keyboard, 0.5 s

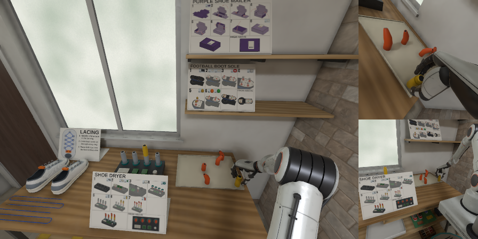R 412 780 611, 0 100 0, -38 0 93, 45, tips 21 33 177, 33 100 178, 9 100 178, -14 57 94, -30 55 84. Base. Camera 854, 0 46 89, 100 0 0

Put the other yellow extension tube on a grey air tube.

> x16 thumb 0 8 0 index 0 -8 0 middle 0 -11 0
